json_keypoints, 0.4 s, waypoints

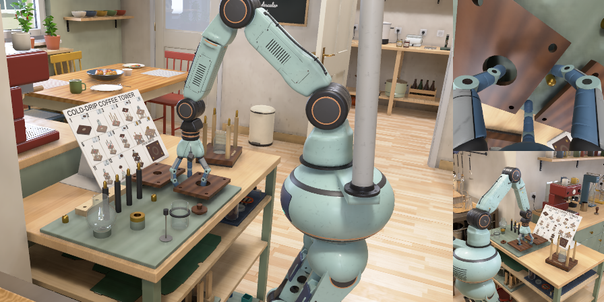R 398 -135 45, 0 0 -100, 92 -40 0, 85, tips 0 -51 147, 44 25 147, -44 25 146. Base. Camera 262 1290 657, 1 -94 -33, -100 -3 4
{"arm": {"points": [398.7, -135.1, 165.1, 349.8, -114.2, 45.3, 446.6, -156.1, 44.9], "thumb": [0.0, -50.7, 146.7], "index": [44.0, 25.5, 146.7], "middle": [-43.9, 25.4, 146.4]}, "base": [0.0, 0.0, 0.000]}

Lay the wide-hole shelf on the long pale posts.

{"arm": {"points": [398.6, -135.2, 164.5, 354.5, -116.3, 44.6, 442.0, -154.2, 44.4], "thumb": [0.0, -39.7, 146.7], "index": [39.0, 22.5, 146.8], "middle": [-38.9, 22.4, 146.4]}}
